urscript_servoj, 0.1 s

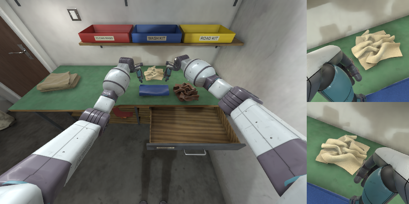R joints 85 23 -63 54 60 -52 30, 984 -120 895, -6 27 -96, 100 3 -5, 32, tips 21 32 153, 30 84 155, 6 85 154. L joints 70 10 -23 60 27 -67 23, 971 111 891, -3 -27 -96, -100 -4 5, 32, tips 22 -31 153, 30 -84 155, 6 -84 155. Torso joints 499. Base. Head 0 49. Camera 182 -1 1464, 66 0 -75, 0 -100 0
servoj([1.4919, 0.3967, -1.0940, 0.9401, 1.0398, -0.9133, 0.5297]) # right
rq_move(186) # right
set_thumb([0.021, 0.032, 0.153]) # right
set_index([0.030, 0.084, 0.155]) # right
set_middle([0.006, 0.085, 0.154]) # right
servoj([1.2291, 0.1789, -0.4068, 1.0386, 0.4779, -1.1709, 0.3942]) # left
rq_move(186) # left
set_thumb([0.022, -0.031, 0.153]) # left
set_index([0.030, -0.084, 0.155]) # left
set_middle([0.006, -0.084, 0.155]) # left
set_torso([0.499])
set_base([0.000, 0.000, 0.0000])
set_head([-0.0007, 0.8485])

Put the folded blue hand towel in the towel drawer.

servoj([1.4829, 0.4240, -1.0919, 1.0018, 0.9977, -0.8856, 0.5688]) # right
servoj([1.2087, 0.1903, -0.4038, 1.0942, 0.4631, -1.1501, 0.4040]) # left
set_middle([0.006, -0.085, 0.155]) # left
